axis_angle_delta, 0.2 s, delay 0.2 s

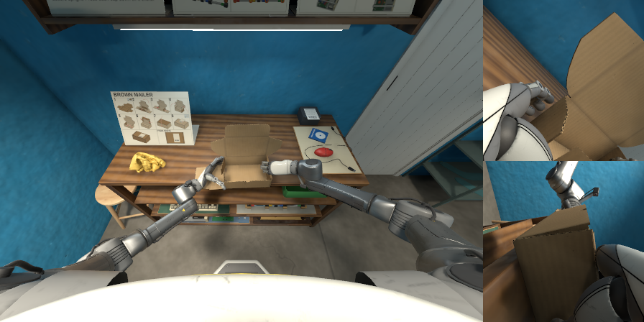R 617 -135 853, 66 31 -69, -23 95 22, 6, tips 17 40 133, 24 62 134, 7 62 134, -11 63 131. L 580 74 865, 5 -100 -5, -100 -5 1, 104, tips 6 36 117, 25 -138 116, 6 -138 116, -12 -139 112. Base. Head 0 52. Camera 126 0 1544, 61 0 -79, 0 -100 0

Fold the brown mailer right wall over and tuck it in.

right position: 0.0 0.0 -1.2; rotation: 0.35 -0.66 0.66 1.4; gripper: 0.0; thumb: 0.1 1.2 -0.4; index: 0.0 -0.4 -0.1; middle: 0.0 -0.1 -0.1; ring: 0.0 -0.2 0.0
left position: 0.1 0.1 -0.3; rotation: -0.91 -0.42 0.02 1.7; thumb: 0.0 -0.5 0.5; index: 0.0 0.6 0.5; middle: 0.0 0.4 0.5; ring: 0.0 0.4 0.4
base: 0.0 0.0 0.0
